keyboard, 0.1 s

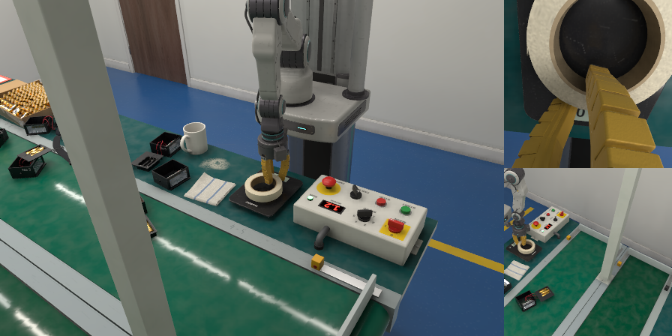R 27 732 1032, 0 100 0, -98 0 18, 22. Camera 1557, -3 56 83, 100 6 0

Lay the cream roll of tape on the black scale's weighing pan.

> f4 x9
